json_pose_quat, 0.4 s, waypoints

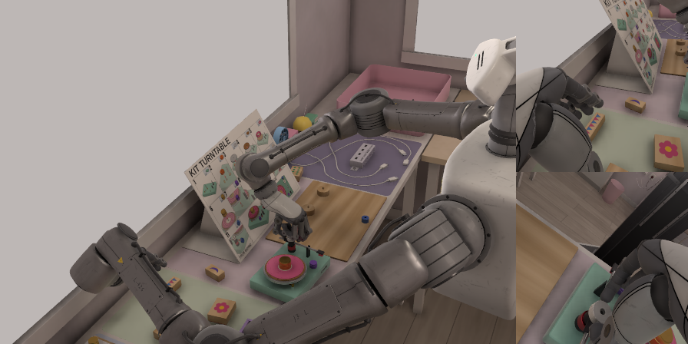R 590 -86 75, 0 2 -100, -99 -13 0, 14, tips 16 29 122, 18 73 124, 7 47 80, -11 44 71. L 676 314 166, -29 -42 -86, -74 67 -7, 104, tips 9 10 133, 25 -112 135, 7 -113 135, -11 -113 131. Base. Camera -202 1037 1114, 53 -67 -51, -80 -60 -5
{"right": {"position": [0.590, -0.086, 0.075], "rotation": [0.007, -0.752, 0.660, 0.005], "gripper": 0.014, "thumb": [0.016, 0.029, 0.122], "index": [0.018, 0.073, 0.124], "middle": [0.007, 0.047, 0.080], "ring": [-0.011, 0.044, 0.071]}, "left": {"position": [0.676, 0.314, 0.166], "rotation": [0.225, 0.380, -0.886, 0.139], "gripper": 0.104, "thumb": [0.009, 0.010, 0.133], "index": [0.025, -0.112, 0.135], "middle": [0.007, -0.113, 0.135], "ring": [-0.011, -0.113, 0.131]}, "base": [0.000, 0.000, 0.000]}

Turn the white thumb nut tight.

{"right": {"position": [0.590, -0.087, 0.076], "rotation": [0.000, -0.879, 0.478, -0.001], "gripper": 0.008, "thumb": [0.017, 0.033, 0.122], "index": [0.018, 0.068, 0.123], "ring": [-0.011, 0.043, 0.070]}, "left": {"rotation": [0.224, 0.380, -0.886, 0.138]}}
